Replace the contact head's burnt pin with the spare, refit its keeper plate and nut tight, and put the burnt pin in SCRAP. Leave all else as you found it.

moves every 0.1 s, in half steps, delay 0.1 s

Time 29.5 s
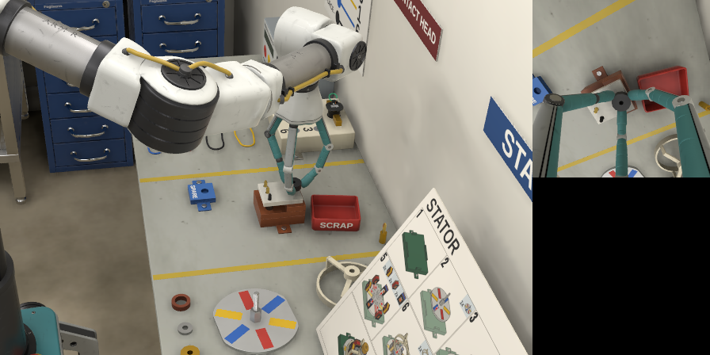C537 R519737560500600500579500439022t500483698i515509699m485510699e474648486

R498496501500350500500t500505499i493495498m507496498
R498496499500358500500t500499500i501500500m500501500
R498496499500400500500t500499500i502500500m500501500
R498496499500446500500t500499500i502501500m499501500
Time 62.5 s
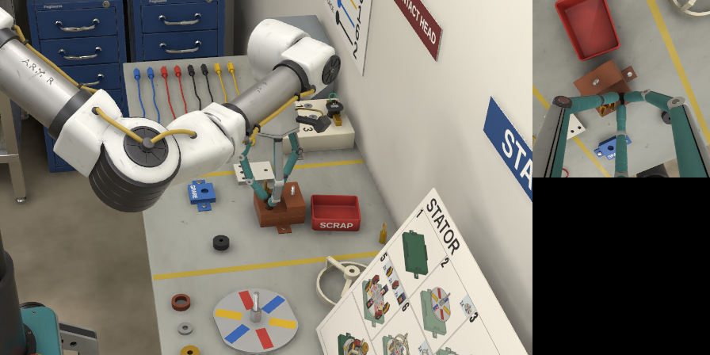C537 R509739554500600500425500434008t500490700i509505699m491506699e462667478

Rt500505500i496497500m500499500
Rt500503499i495497498m505497498
Rt500504498i494496497m507496497
Rt500502498i495497497m507497497
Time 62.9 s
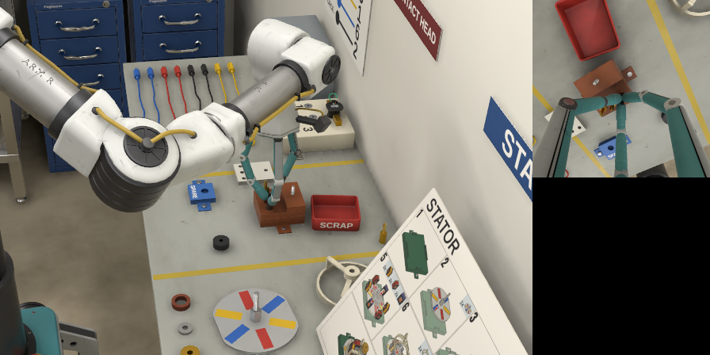C537 R509739554500600500425500434003t500494700i507504700m491505700e462667478

Ri495498498m506497498
Rm505498498
Rt500503499
hold
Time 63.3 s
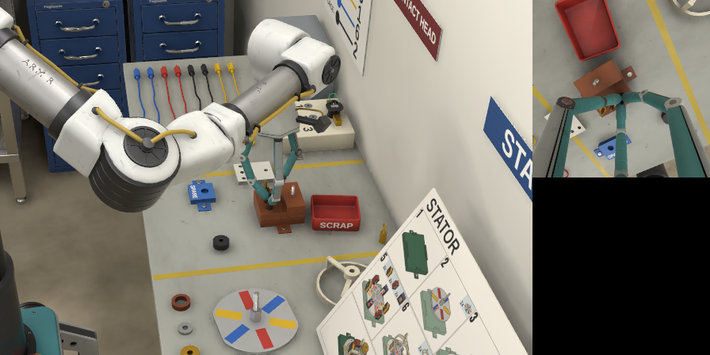C537 R509739554500600500425500434002t500494699i507504699m493504699e462667478

hold
R498486501
R498474501
R498458501
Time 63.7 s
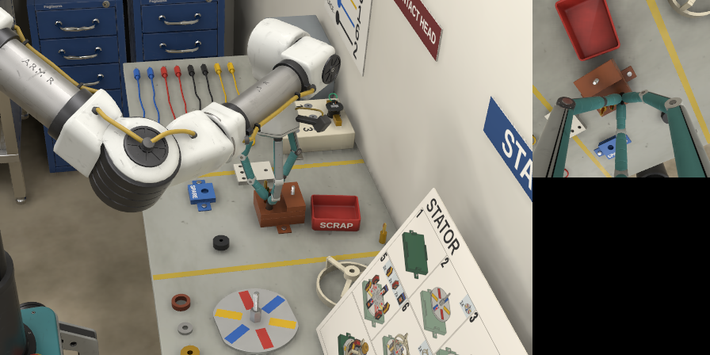C537 R509739554500600500425500434002t500494699i507504699m492504699e462667478

R498444501
R501432498
R507426489
R527438466i494499498m506498498
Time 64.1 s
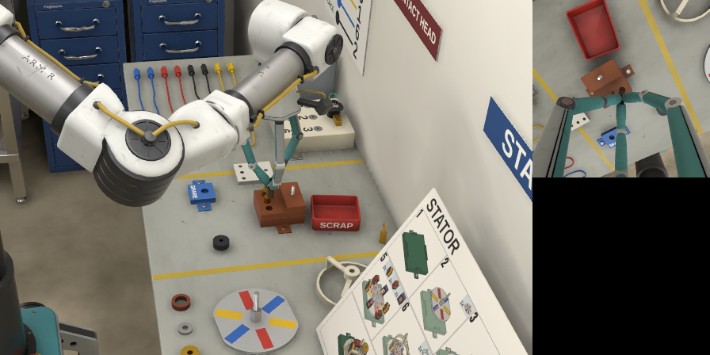C537 R510729553500600500425500434002t500494699i507504699m492504699e464664477

R547460440
R562494421
R562528421i494498498m506497498
R547566438
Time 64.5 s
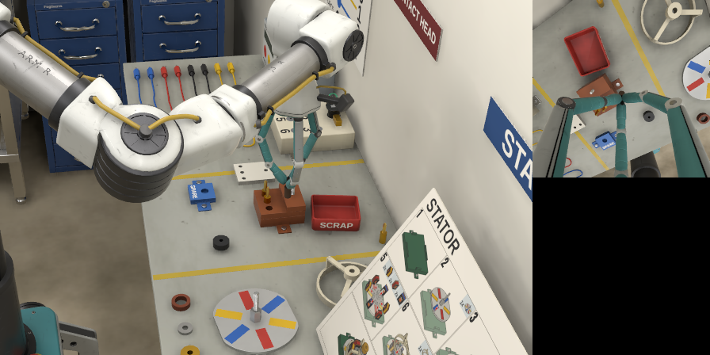C537 R518724543500600500425500434002t500494699i507504699m493504699e464659473

R531590461
R513590481
R504574493e485532509
R499550498
